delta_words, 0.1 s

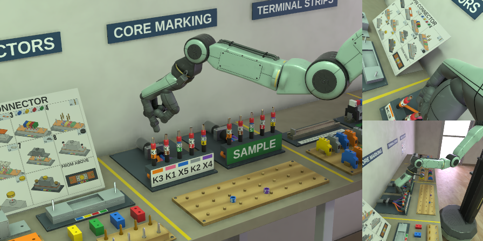R -82 635 1565, 0 100 0, -91 0 41, 0, tips 27 53 96, 23 60 150, 8 52 90, -14 48 80. Base. Camera 804, -1 37 93, 100 3 0

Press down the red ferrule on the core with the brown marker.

R right 18 down 5 away 11 tipaway 0t500501500i500498500m500500500r500500500 B500500500
